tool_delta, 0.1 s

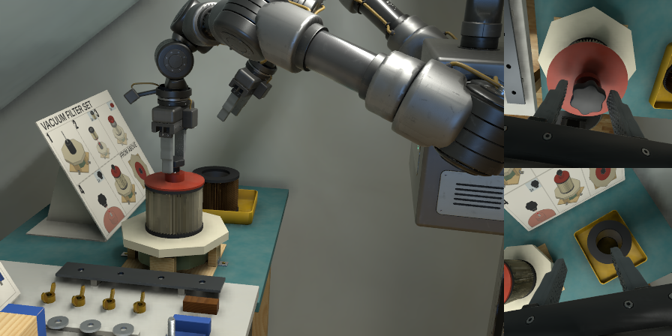R -41 300 1418, -50 84 22, 40 0 92, 60. L -145 360 1194, 0 100 0, 27 0 96, 54. Base. Camera 575, 1 29 96, 100 -4 0

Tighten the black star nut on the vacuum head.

R500500500 L500500500500500501460 B500500500
